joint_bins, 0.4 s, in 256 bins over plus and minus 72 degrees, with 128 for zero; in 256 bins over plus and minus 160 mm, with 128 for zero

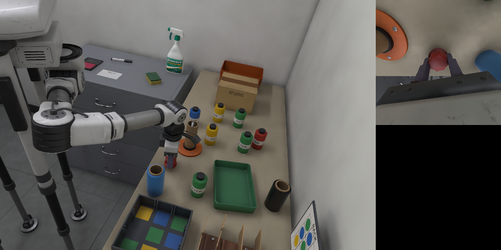R joints 96 100 -97 122 -85 79 45, 575 -239 31, 0 0 -100, -33 -94 0, 41. Torso joints 584. Base. Camera 366 -893 742, 29 74 -61, 95 -29 11

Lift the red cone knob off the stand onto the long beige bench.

128 128 128 128 128 128 128 159 128 128 128 128
